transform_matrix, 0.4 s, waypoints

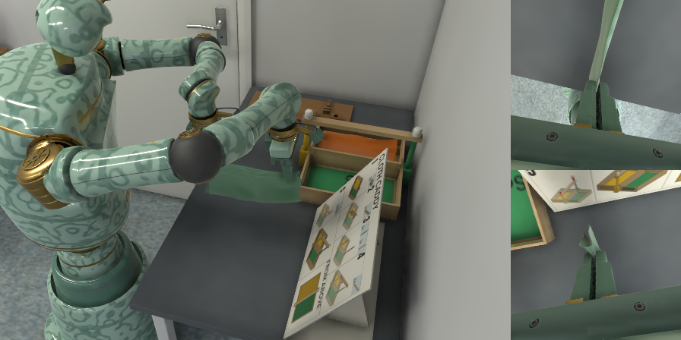R 581 -118 211, 13 -5 -99, -35 -94 0, 3. L 393 -50 210, 7 -3 -100, -35 -94 0, 3. Base. Camera 402 -947 971, 9 74 -66, 99 -12 0
right matrix: 0.928 -0.347 0.134 0.581 -0.344 -0.938 -0.048 -0.118 0.142 -0.002 -0.990 0.211; gripper: 0.003
left matrix: 0.935 -0.348 0.066 0.393 -0.347 -0.937 -0.029 -0.050 0.073 0.004 -0.997 0.210; gripper: 0.003
base: 0.000 0.000 0.000

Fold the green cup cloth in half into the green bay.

right matrix: 0.928 -0.347 0.134 0.581 -0.344 -0.938 -0.048 -0.118 0.142 -0.001 -0.990 0.211; gripper: 0.006
left matrix: 0.935 -0.348 0.065 0.393 -0.347 -0.938 -0.030 -0.049 0.071 0.005 -0.997 0.210; gripper: 0.005
base: 0.042 0.023 0.018
